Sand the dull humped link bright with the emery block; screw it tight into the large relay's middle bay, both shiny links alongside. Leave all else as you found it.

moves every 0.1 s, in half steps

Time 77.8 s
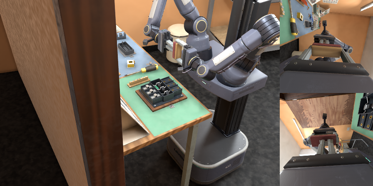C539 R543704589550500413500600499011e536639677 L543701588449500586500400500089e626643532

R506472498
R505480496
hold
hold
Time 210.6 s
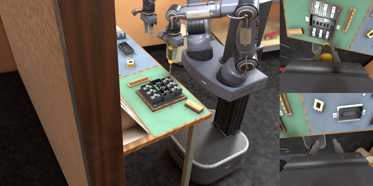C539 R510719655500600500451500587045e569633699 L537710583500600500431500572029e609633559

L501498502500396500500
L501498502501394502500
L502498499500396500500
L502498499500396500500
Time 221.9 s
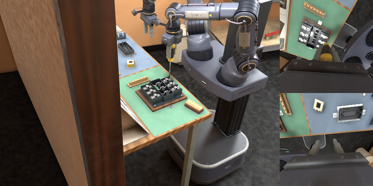C539 R510719655500600500451500587045e569632699 L537707583500600500564500577029e608635553

L513494484500478500500
L515496479500472500500
L515498479500468500500
L516498481500466500500
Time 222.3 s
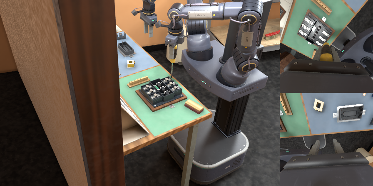C539 R510719655500600500451500587045e569632699 L540707579500600500546500589029e612634552

L516500481500466500500
L514502481500470500500
L513506484500474500500
L507508491498482501500
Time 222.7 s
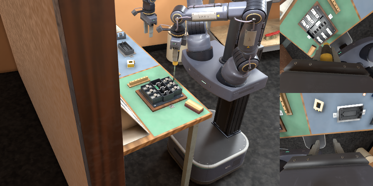C539 R510719655500600500451500587045e569632699 L542708575500600500524500597029e616633552

L503508497498490501500
L503506501
hold
hold
hold
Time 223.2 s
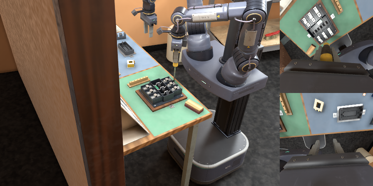C539 R510719655500600500451500587045e569632699 L543709574500600499520501598029e616633553

hold
L503506501
L503514501500506500500
L502510499500542500500
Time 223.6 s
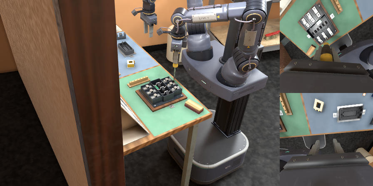C539 R510719655500600500451500587045e569632699 L543710574500600499526501597029e615633552

L502506499500582500500
L501506497502600499500
L501506497500602500500
L500506500500604500500
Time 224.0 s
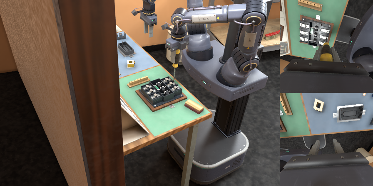C539 R510719655500600500451500587045e569632699 L542710574500600500584500554029e615634550

L500506500500604500500
L500506500500604500500
L501506502500606500500e493512477
L501506502500602500500
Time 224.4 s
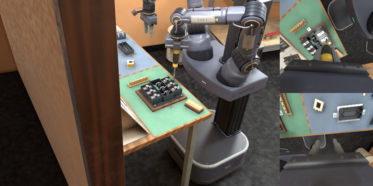C539 R510719655500600500451500587045e569632699 L542710574500600499597500477029e613636546

L500506500503604501500
L503504501503602501500
L503504501501596502500
L501498502500560500500
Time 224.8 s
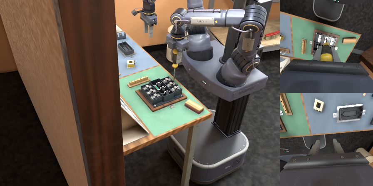C539 R510719655500600500451500587045e569632699 L542711574499600500559500419029e612638543

L501490502502514499500
L503490501502460499500
L504494500501418502500
L504498499498400501500
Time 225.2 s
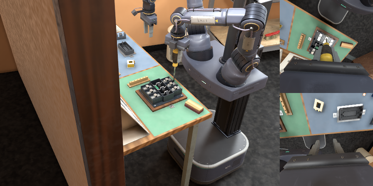C539 R510719655500600500451500587045e569632699 L542709574500600500585501448029e613637544

L502498499500396500500
L502498499500398500500
L504498499500398500500
L504498499500394500500
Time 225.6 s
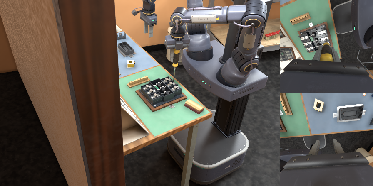C539 R510719655500600500451500587045e569632699 L542709574500600500597500523029e614635548

L503498501500394500500
L503498501500394500500
L503498501500398500500
L505498502500396500500
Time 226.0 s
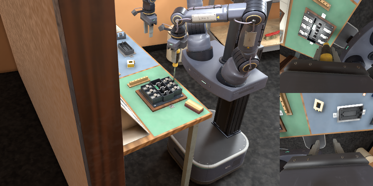C539 R510719655500600500451500587045e569632699 L542709574500600500551500586029e615634551

L504498500500396500500
L503498501500398500500
L503498501500394500500
L503498501500396500500
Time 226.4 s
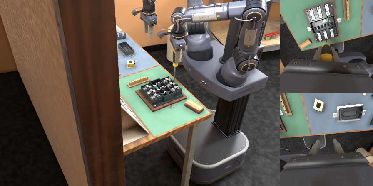C539 R510719655500600500451500587045e569632699 L543709574500600500473500596029e616632554

L503500501500398500500
L501500502500396500500
L501498502500396500500
L501498502500396500500
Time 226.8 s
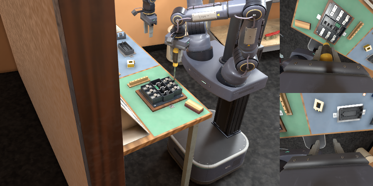C539 R510719655500600500451500587045e569632699 L542709575501600500412501548029e616631557

L503498501500398500500
L502498499498398501500
L500498500498398501500
L501498502501396502500
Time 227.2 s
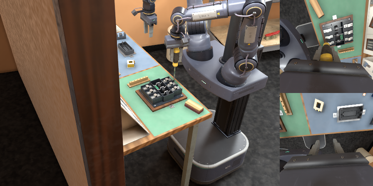C539 R510719655500600500451500587045e569632699 L542709575501600500404501472029e616631560

L501498502501404502500
L502498499500438500500
hold
hold
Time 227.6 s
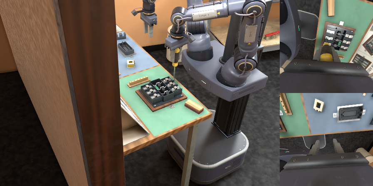C539 R510719655500600500451500587045e569632699 L542709575500600501421501439029e616630561

L503500501500500500500
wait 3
L504498499
L503500497
L501506497
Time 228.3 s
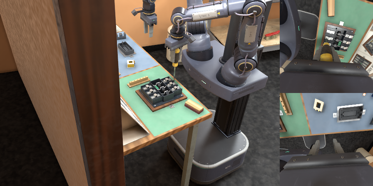C539 R510719655500600500451500587045e569632699 L542710575500600501421501439029e616630561

L502512499500506500500
L502508499500544500500
L504504500500584500500e497506482
L504504500500602500500
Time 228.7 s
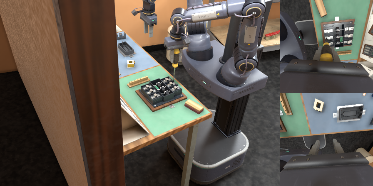C539 R510719656500600500451500587045e569632699 L542711575500600500403500477029e615631559

L504504499500602500500
L504504499500606500500
L504504499500608500500
L504504499500604500500
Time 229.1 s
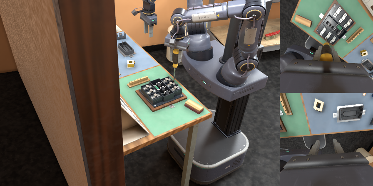C539 R510719656500600500451500587045e569632699 L542711575501600500415500553029e615632556

L504504499500606500500
L504504499500606500500
L503504497500608500500
L503504497500606500500
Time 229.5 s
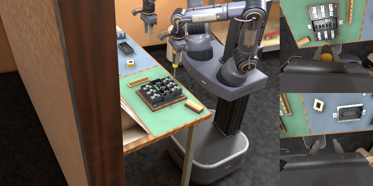C539 R510719656500600500451500587045e569632699 L542711574500600500479500598029e615633554

L502504499500604500500
L502504499498606501500
L502504499498606501500
L501504497500604500500
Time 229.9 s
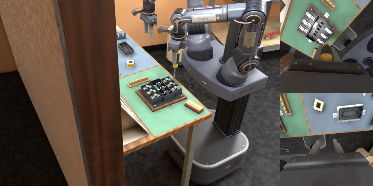C539 R510719656500600500451500587045e569632699 L542711574500600500556500583029e615634551

L501504497500606500500
L502504499500604500500
L500504500501604502500
L500504500501604502500
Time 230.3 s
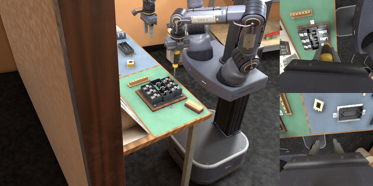C539 R510719655500600500451500587045e569632699 L542711574500600500598500519029e614635548

L501504502500606500500
L501504502500606500500
L503504501501606502500e493514477
L503504501501604502500
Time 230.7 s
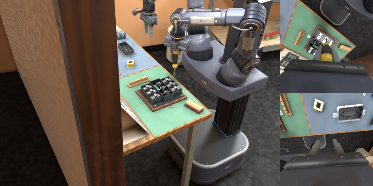C539 R510719655500600500451500587045e569632699 L542711574500600500582500443029e613637544

L503504501502596499500
L501498502502562499500
L503490501500516500500
L503490501501460502500
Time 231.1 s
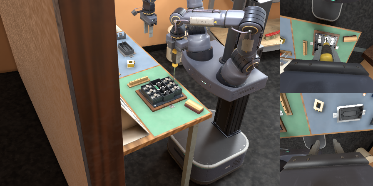C539 R510719655500600500451500587045e569633699 L542710574500600500561500421029e612639542

L504494500501418502500
L504498499500398500500
L502498499500396500500
L502498499500398500500
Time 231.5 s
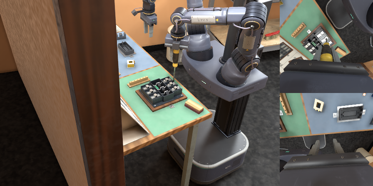C539 R510719655500600500451500587045e569633699 L542710574499600500599501484029e614636546

L504498500500398500500
L504498500500394500500
L502498499500398500500
L502498499500396500500
